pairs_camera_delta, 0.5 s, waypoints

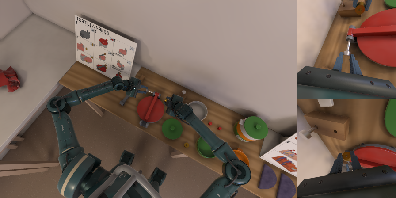R 112 11 916, -28 -24 93, -36 92 13, 25. L -22 -58 974, 69 12 72, -33 93 16, 21. Base. Camera 923, 2 -37 -93

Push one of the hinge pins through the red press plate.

R: position x=+0 y=+0 z=+0 grip=-25 | L: position x=+10 y=+4 z=-2 rotation rx=+0.0 ry=+0.0 rz=-0.1 grip=-21 | base forward=+0 left=+0 turn_left=+0.0
